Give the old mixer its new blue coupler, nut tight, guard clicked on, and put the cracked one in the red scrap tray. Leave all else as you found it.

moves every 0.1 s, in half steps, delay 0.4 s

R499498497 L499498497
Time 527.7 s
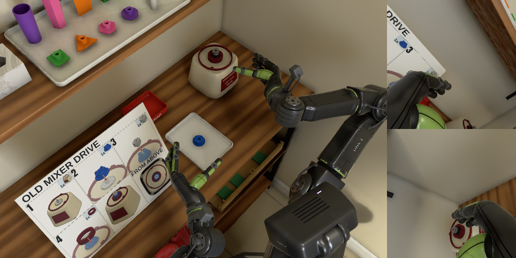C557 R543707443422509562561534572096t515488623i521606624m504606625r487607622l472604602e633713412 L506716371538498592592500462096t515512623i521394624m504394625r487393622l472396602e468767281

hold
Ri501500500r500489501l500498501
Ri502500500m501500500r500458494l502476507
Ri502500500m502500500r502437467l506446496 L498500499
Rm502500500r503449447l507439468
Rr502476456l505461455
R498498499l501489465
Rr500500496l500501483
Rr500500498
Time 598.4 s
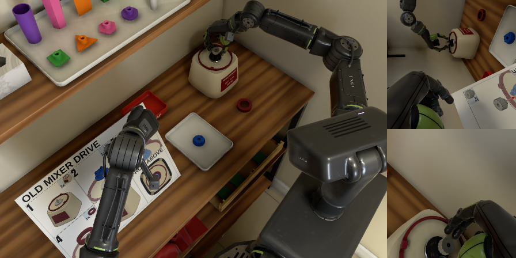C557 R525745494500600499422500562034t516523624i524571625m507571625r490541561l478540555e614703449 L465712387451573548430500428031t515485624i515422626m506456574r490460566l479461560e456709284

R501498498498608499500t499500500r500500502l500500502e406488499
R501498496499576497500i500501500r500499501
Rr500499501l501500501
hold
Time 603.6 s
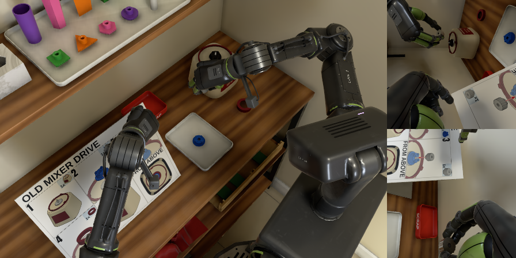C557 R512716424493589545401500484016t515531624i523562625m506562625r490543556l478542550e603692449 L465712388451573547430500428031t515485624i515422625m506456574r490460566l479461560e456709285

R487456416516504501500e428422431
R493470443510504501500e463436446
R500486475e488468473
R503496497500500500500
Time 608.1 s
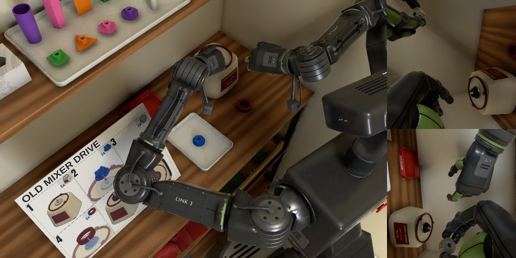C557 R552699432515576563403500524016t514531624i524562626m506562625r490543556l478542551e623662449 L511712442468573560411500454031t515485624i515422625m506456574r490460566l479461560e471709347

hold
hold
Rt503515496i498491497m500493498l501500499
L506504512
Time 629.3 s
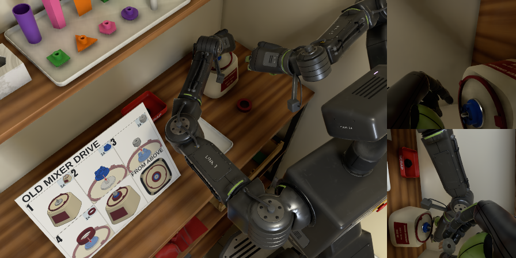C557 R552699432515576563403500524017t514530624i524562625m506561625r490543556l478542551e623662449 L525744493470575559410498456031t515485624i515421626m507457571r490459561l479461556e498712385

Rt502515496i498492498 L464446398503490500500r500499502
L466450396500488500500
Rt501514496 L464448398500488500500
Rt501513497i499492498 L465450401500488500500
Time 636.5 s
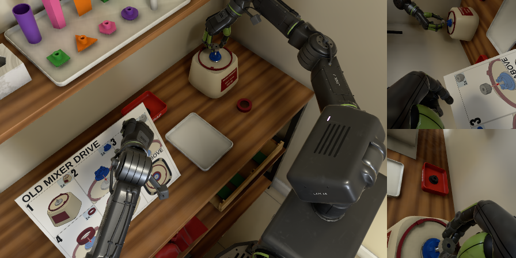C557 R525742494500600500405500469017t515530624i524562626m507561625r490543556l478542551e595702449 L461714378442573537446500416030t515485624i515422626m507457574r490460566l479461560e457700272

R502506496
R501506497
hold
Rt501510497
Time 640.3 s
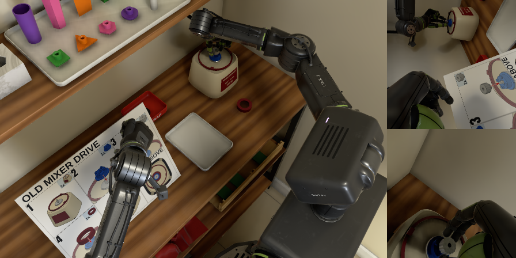C557 R525745494500600501562499579026t514525625i524567626m506567626r490543556l478541552e579699446 L461714378442573537446500416030t515485624i515422626m507457574r490460566l479461560e457699272

R501496497501396502500r500500502l500500502
R502496499501400502500r500500502l501500502e552504494
R500496500501410502500r500500502
R500496500501418502500
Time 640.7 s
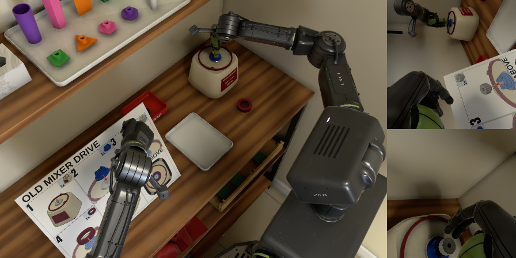C557 R525746494501600500485501599035t515523625i524571626m506572626r490541562l478539557e601699449 L461714378442573537446500416030t515485624i515422626m507457574r490460566l479461560e457699272

R500496500501420502500l500500501
R502498499500420500500
R501498497500420500500
R501498497501418502500
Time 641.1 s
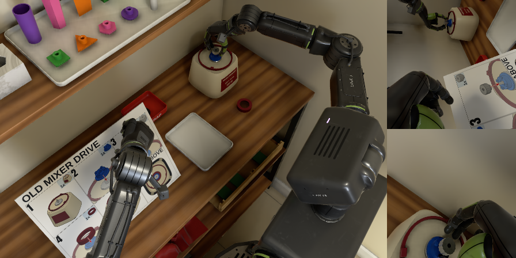C557 R525745494501600500423501564034t515522625i524571626m506571626r490541565l479539559e613701448 L461714378442573536446500416030t515485624i515422626m507457574r490460566l479461560e457700272

R499498498503416501500
R499498496502432499500
R498498494500466500500
hold
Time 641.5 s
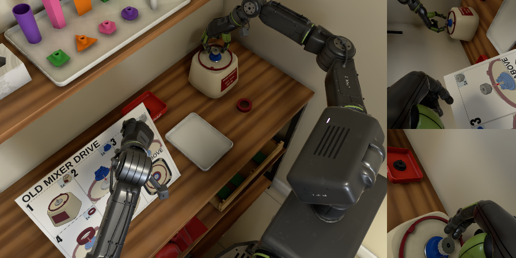C557 R525746494500600499400500508034t515522625i524571626m506571626r490541566l478539560e609703449 L461714378442573537446500416030t515485624i515422626m507457574r490460566l479461560e457700272

R505496497
R505496497502500499500
hold
Rt500506500i500494500m500494500
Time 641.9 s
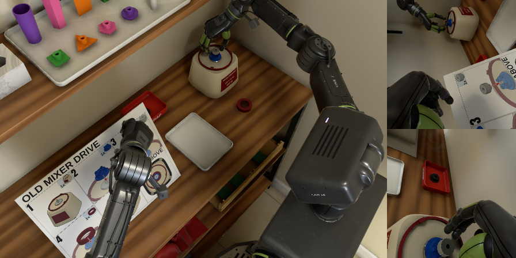C557 R524746494500600499405499469034t515522625i524571626m506571626r490541566l478539560e595704449 L461714378442573536446500416030t515485624i515422626m507457574r490460566l479461560e457700272

R501498497500504500500
R501498497500506500500i500494500m500494500
R502498496500506500500t500505500i500494500m500495500
R502496496500506500500t500502499i500498499m500498499
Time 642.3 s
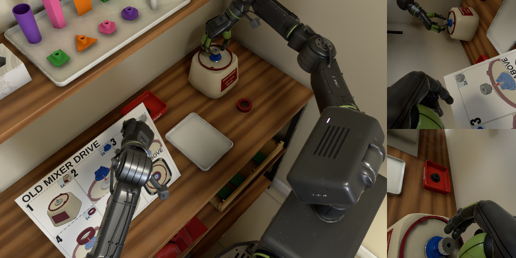C557 R525745494500600500405500469034t515523625i524571626m506571626r490541566l478539560e595704449 L461714378442573536446500416030t515485624i515422626m507457574r490460566l479461560e457699272

R501496497500508500500t501507498i499497499m500497498r500500499l501501499e510494501
R501496497500526500500t501512496i499495498m500495497r500500497l501500497
R501496497500558500500t502516495i499493498m499493497
R501496497501580502500i499493498r500500497l501500497
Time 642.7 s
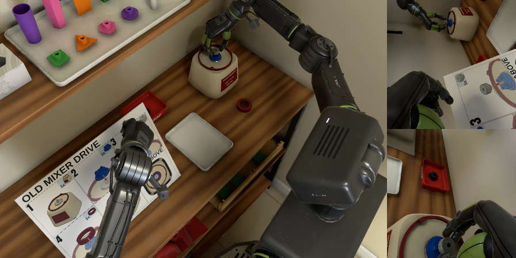C557 R525746494500600500404500472022t515528625i524564626m506564626r490541566l478539560e597704449 L461714378442573536446500416030t515485624i515422626m507457574r490460566l479461560e457700272

R499494496501584502500t502515496i499492498m500493498r500500497l501500497
R499494496498582501500m500493498
R498494497498582501500r500500497l500500498e517482496
R498496497498584501500l500500498
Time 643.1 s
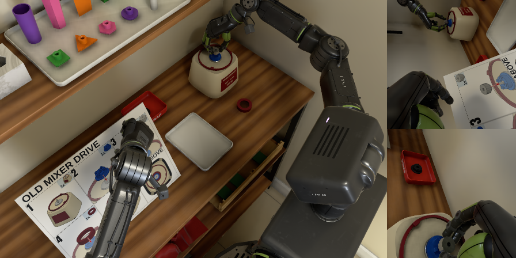C557 R525746495501600500400501504017t515531624i524563625m506563625r490541563l479539557e605704449 L461714378442573537446500416030t515485624i515422626m507457574r490460566l479461560e457699272

R501496497498584501500e485502503
R501496497498590501500t503516495i498494498r500501497l500501498 Le499504503
R501496497500600500500
R501496497499606498500
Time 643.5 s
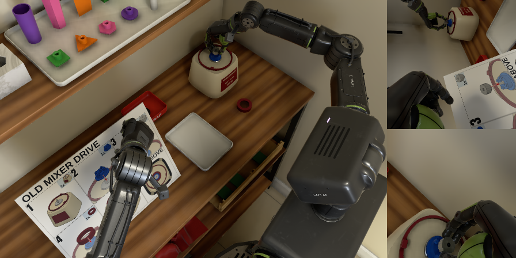C557 R525746494501600500421501562017t514530624i524562625m506562625r490540560l479539554e614701448 L461714378442573536446500416030t515485624i515422626m507457574r490460566l479461560e457699272

R501498497497610499500e402488501
R501498497497608499500r499501499l500501499e395482494
R501498497499608498500
R502498496499600498500
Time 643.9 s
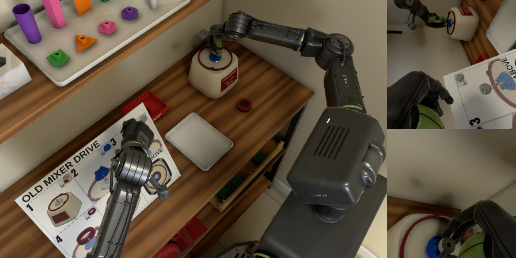C557 R525746494500600500481500598017t514530624i524562625m506562625r490541557l479540552e607701449 L461714378442573536446500416030t515485624i515422626m507457574r490460566l478461560e457700272

R502498496497590499500
R502498496496574498500
R502498496497542499500
hold
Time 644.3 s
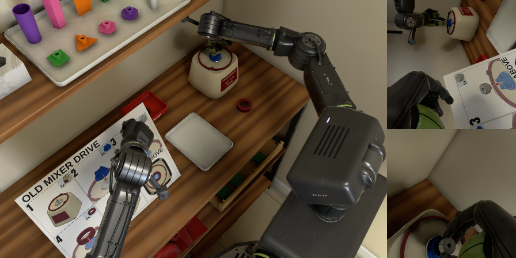C557 R525745494499600501558500582017t513530624i523562625m506562625r490542556l478541551e587699448 L461714378442573536446500416030t515485624i515422626m507457574r490460566l479461560e457700272

hold
hold
R502498496499498498500t503510497i499496498m500495498r500501500l500501500
R502498496499490498500t500502500i500499500m500499500r500501500l500501500
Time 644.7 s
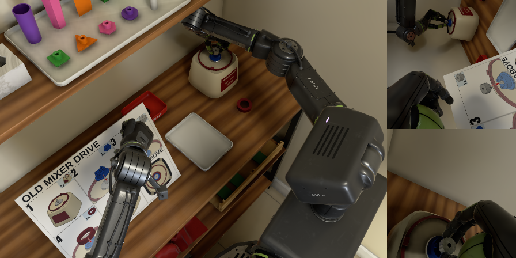C557 R525745495500600501586500550017t513530624i523562625m506563625r490542556l478541551e570700442 L461714378442573537446500416030t515485624i515422626m507457574r490460566l479461560e457699272

R503498498500460500500t500498500i500501500m500502500r500499500l500499500e543492517
R503498498500426500500t500496500i500503500m500504500r500499500l500499500
R503498498500406500500t500494500i500507500m500507500r500499501l500499501
R503496498501398502500t500494500i500508500m500507500r500499504l501500503
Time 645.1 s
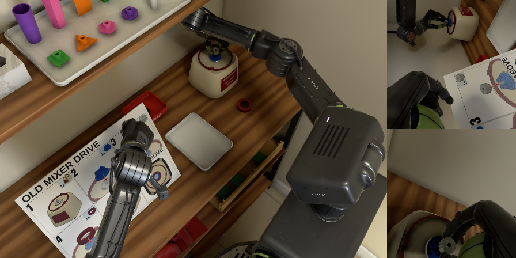C557 R525745494500600501585499552018t514530624i524562625m506563625r490542556l478542551e570700442 L461714378442573537446500416030t515485624i515422626m507457574r490460566l478461560e457699272

R502496499501394502500t501496500i500505500r500499503l501499503e604498512
R501496497500392500500r500499506l501499505
R501496497500392500500t501500500
R501498497500394500500r500500504
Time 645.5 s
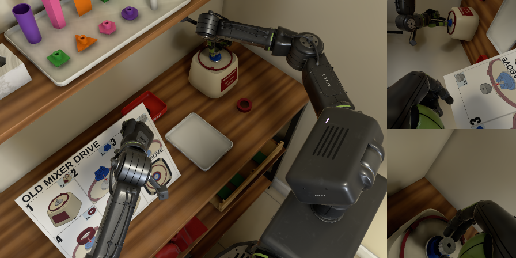C557 R525746494500600500543499590028t514525624i524567625m506568625r490541557l478541551e585699447 L461714378442573537446500416030t515485624i515422626m507457574r490460566l479461560e457700272

R500496500501402502500r500500502l500500502
R500496500501410502500r500500502
R500496500501416502500r500500502l500500502
R500498500501418502500e494504502 Le501500504
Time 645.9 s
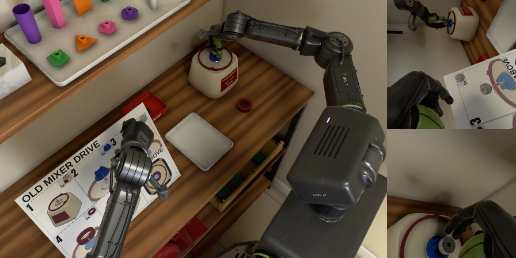C557 R525746494501600500463501593034t514522624i524571625m506571625r490540563l478539557e606700449 L461714378442573537446500416030t515485624i515422626m507457574r490460566l479461560e457700272

R500498500501420502500l501500501
R499496498501418502500
R501498497500418500500
R501498497502416499500
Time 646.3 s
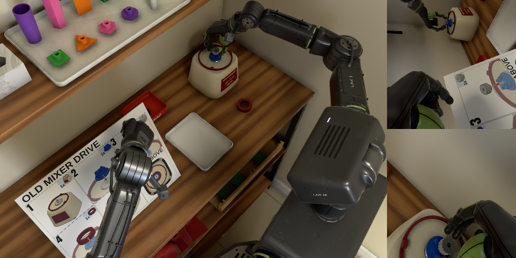C557 R525746494501600500413501549034t515523624i524571625m506571625r490540565l478539559e614702448 L461714378442573536446500416030t515485624i515422626m507457574r490460566l479461560e457700272

R501498494502438499500
R500498493500472500500
R502496496
hold
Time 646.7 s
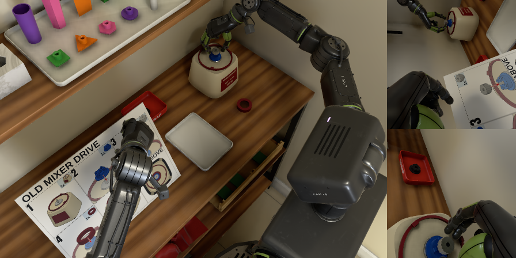C557 R525746495500600500401500489034t515523624i524571625m506571625r490540566l479539559e605704449 L461714378442573536446500416030t515485624i515422626m507457574r490460566l479461560e457700272

Rm500499500
R501498497500502500500t500507500i500493500m500493500
R499498496500504500500t501505500i500499500m500498500
R499496496500506500500t500504500i500496500m500495500
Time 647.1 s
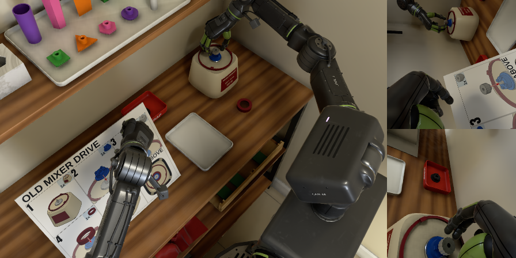C557 R525746494500600500405500469034t515523624i524571625m506571625r490540566l479539559e595704449 L461714378442573537446500416030t515485624i515422626m507457574r490460566l479461560e457700272

R501496497500506500500t500503500i500496500m500495500
R502498496500506500500t500503500i500496500
R502498496500510500500t500504500i500496500
R501496497502532499500t500503499i500499499m500499499
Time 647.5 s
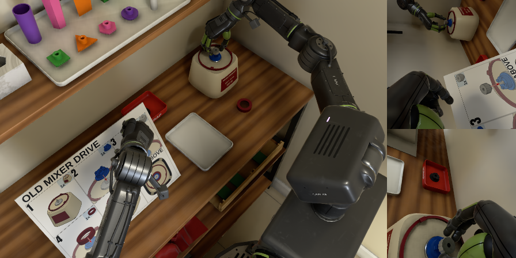C557 R525746494500600500404500471025t515527624i524568625m506568625r490540566l479539559e596704449 L461714378442573536446500416030t515485624i515422626m507457574r490460566l479461560e457700272

R501496497502564499500t501509498i499496499m500496498r500500498l500500498e568494500
R502496496501582502500t502515495i499494498m500494497r500500497
R502496496499584503500t503515495i499493498m500494497l501500497
R499496496499582503500t503515496i499491498m500492498r500500497
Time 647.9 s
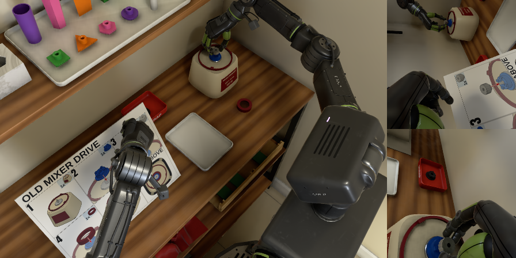C557 R525746494500600499402500479019t515529624i524564625m506563625r490540566l479539559e598704449 L461714378442573536446500416030t515485624i515422626m507457574r490460566l479461560e457700272

R497496495498582501500t503514496m500492497r500500497l501501498
R497496495498582501500l500500498
R499496496498584501500r500500497l500500498
R499496496498592501500
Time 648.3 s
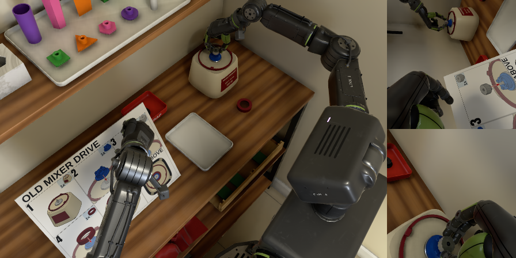C557 R526746495501600500407500538016t514532623i524564625m506562624r490540563l479539557e612703449 L461714378442573537446500416030t515485624i515422626m507457574r490460566l479461560e457700272

R498498497497602499500t504515496m500494498r500501497l500501498
R498498497497608499500
R498498497499608498500e401494499
R498498497499608498500t505514496i499494498m499495498r500501498l500501498e395490491
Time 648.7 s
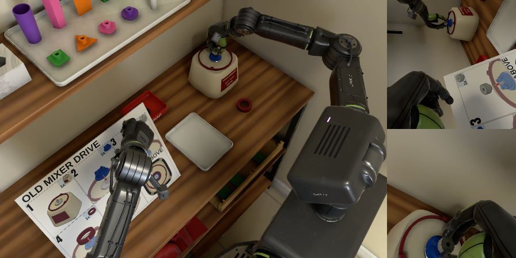C557 R526746494500600500448500585016t514531624i524563625m506561625r490540560l479540554e613701448 L461714378442573536446500416030t515485624i515422626m507457574r490460566l479461560e457700272

R498498497499606498500t505513496i499495498m499496498
R501498497497598499500t505512496i499496498r500501499
R501500497497590499500t505512497r499502499
R501500497497568499500t505515496i499494498m500495498
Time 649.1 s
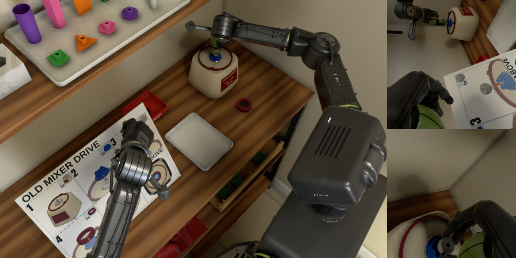C557 R525746494499600500525500597016t513530624i524562625m507561625r490541558l479541552e597700449 L461714378442573536446500416030t515485624i515422626m507457574r490460566l478461560e457700272

R501498497499534498500t506516495
Ri499493498m500494498
hold
hold
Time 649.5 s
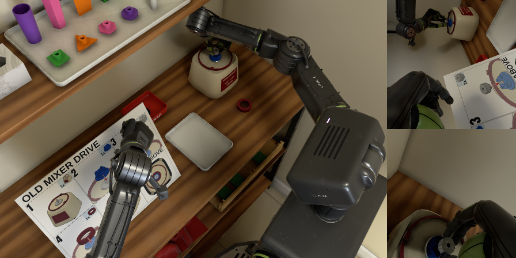C557 R525745494499600501582500558016t514530624i524563625m506561624r490543556l478542551e575700444 L461714378442573537446500416030t515485624i515422626m507457574r490460566l479461560e457700272

R502498499500500500500
hold
hold
hold
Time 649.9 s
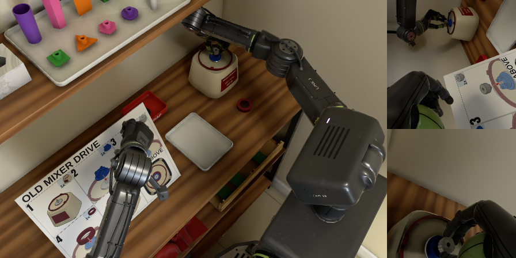C557 R525745494500600501586499550016t514531624i524563625m506561625r490543556l478542551e570700442 L461714378442573537446500416030t515485624i515422626m507457574r490460566l479461560e457700272

R502498499498498501500t503510497i499495498m500496498
R502498499496490501500t501502500i500499500m500499500
R502498499497460499500t500498500i500502500m500502500
R502498499500426500500t500497500i500504500m500504500
R503498498498406501500t500494500i500507500m500508500r500499501l500500501
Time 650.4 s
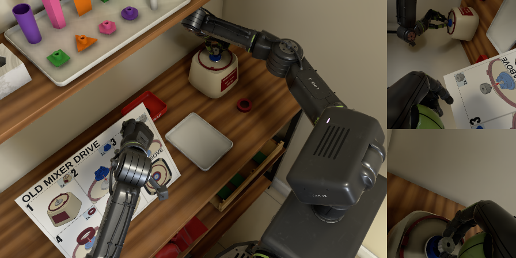C557 R525745494500600502586499551016t514531624i524563625m506561625r490543556l478542551e570700442 L461714378442573537446500416030t515485624i515422626m507457574r490460566l479461560e457700272

R503498498498398501500t501493500m500509500r500498504l500499504e604496519
R502498496500392500500t501495500m501507500l500499503
R501496494502390499500m501503500r500499506l501498505
R499496496502392499500m501500500r500499505l501500503
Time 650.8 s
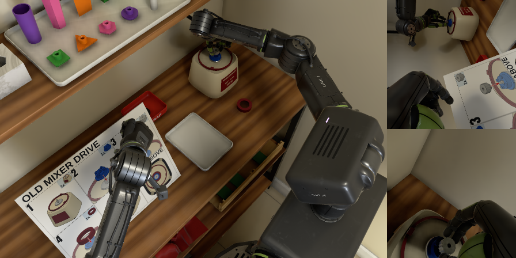C557 R525745495500600501560499580022t514528624i524566625m505564625r490543556l478542551e580701446 L461714378443573537446500416030t515485624i515422626m507457574r490460566l479461560e457700272

R501498497500394500500r500499504l500500503
R502498499500400500500r500499503l500500502e552504494 Le501500504
R502496499501410502500r500500502
R500494500499416503500
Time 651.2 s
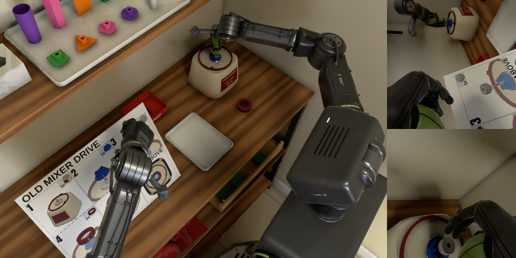C557 R525746494500600500493500600034t515522624i524571625m506572625r490541560l478540555e602701449 L461714378442573537446500416030t515485624i515422626m507457574r490460566l479461560e457700272

R500496500498416501500l501500501
R501498497500416500500r500500501
R499498496501416502500
R501498497501416502500l500499501
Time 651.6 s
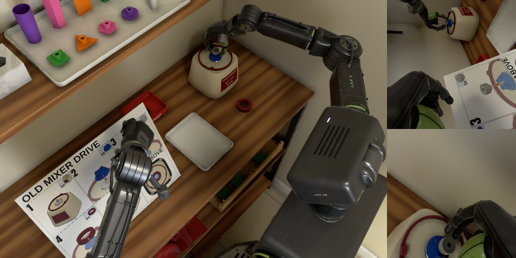C557 R525746494501600500422500562034t515522624i524571625m507571625r490540565l478540558e614702448 L461714378442573536446500416030t515485624i515422626m507457574r490460566l479461560e457700272

R501498497502418499500
R499498496502442499500
R499496496501474502500
R502496496
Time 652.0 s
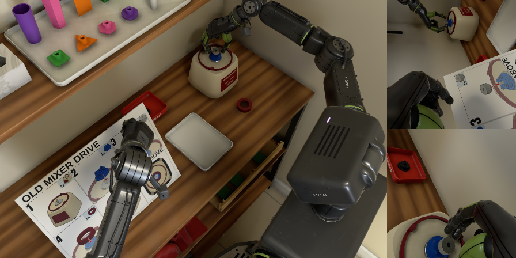C557 R525746494500600500400500503034t515522624i524571625m507571625r490540566l479540559e609705449 L461714378442573536446500416030t515485624i515422626m507457574r490460566l479461560e457700272

hold
hold
hold
hold
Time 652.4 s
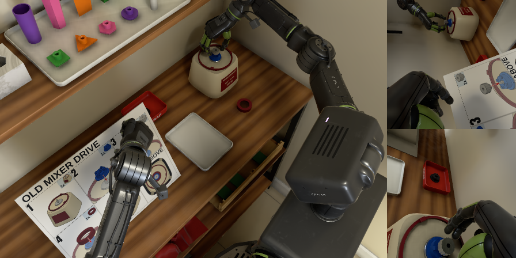C557 R525746494499600500405499469034t515522624i524571625m507571625r490540566l478539560e595705449 L461714378442573536446500416030t515485624i515422626m507457574r490460566l479461560e457700272

R498498497
hold
hold
R501496494500502500500t500502500i500499500m500498500
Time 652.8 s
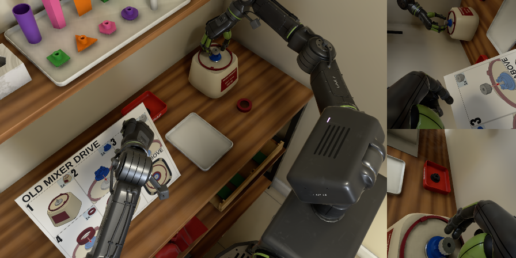C557 R525746494499600500405499469034t515522624i524571625m507571625r490540566l478539560e595705449 L461714378442573536446500416030t515485624i515422626m507457574r490460566l479461560e457700272

R501496494500506500500t500505500i500495500m500496500
R502496496502506499500i500498500m500498500r500500499l501500499
R501496497500506500500i500497500m500497500r500501500l501500500
R501496497500508500500t500503500i500496500m500496500e506494501
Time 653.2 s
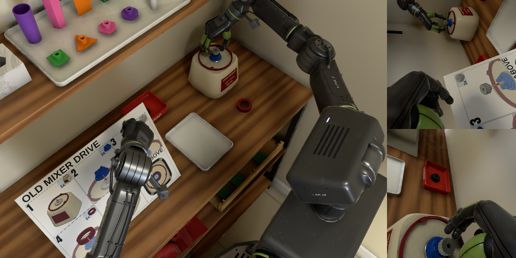C557 R525746494500600500405499469034t515522624i524571625m507571625r490540566l478539560e595705449 L461714378442573536446500416030t515485624i515422626m507457574r490460566l479461560e457700272

R501498497500516500500t500503500e517496500
R501496497500544500500t500503500i500496500m500496500
R502498496500572500500t500502500i499500500m499500500
R501494494500584500500t501508498i499498499m500498499r500500498l500500498
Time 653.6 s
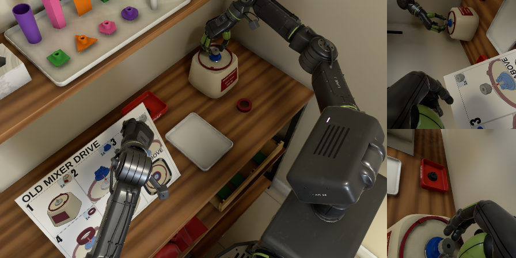C557 R525746494500600500404500474026t515527624i524567625m507567625r490540566l479539559e597705449 L461714378442573537446500416030t515485624i515422626m507457574r490460566l479461560e457700272

R499494496499584503500t502514496i499494498m500495498r500500497
R498496497499582503500t502515496i499493498m500494498l501500497e525486498
R497496495498584501500t502515496i499492498m499493498r500500497
R497496495498586501500r500500497l501501497
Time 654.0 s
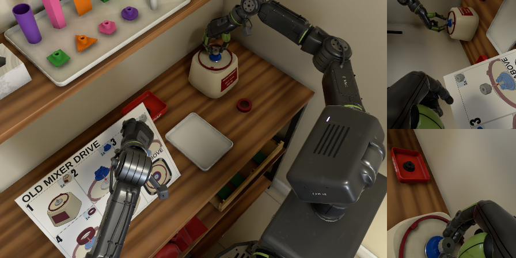C557 R525746494501600500400501505021t515528624i524564625m506564625r490541566l479539560e607705449 L461714378442573536446500416030t515485624i515422626m507457574r490460566l479461560e457700272

R498496497498590501500t503515495
R499496496498598501500m500494498r500500497l500500498
R499498496499606498500l500500498
R498498497499608498500
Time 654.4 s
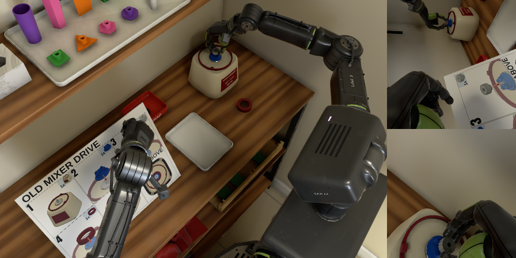C557 R525746494500600500428500570017t514531624i523563625m506562624r490540563l479539556e614702448 L461714378442573536446500416030t515485624i515422626m507457574r490460566l478461560e457699272

R498498497497608499500i499492498r500501497l500501498e397494494
R501498497497608499500
R501498497498602497500
R499498496496594498500
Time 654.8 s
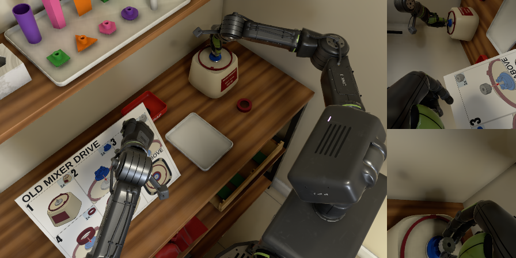C557 R525746494500600500495500600017t514531624i523563625m506562624r490540560l479540554e604702449 L461714378442573536446500416030t515485624i515422626m507457574r490460566l479461560e457699272

R501500494497584499500t505516496i499493498r500501499l500501499
R501500494499550498500
R501498494499518498500
Rr499501499
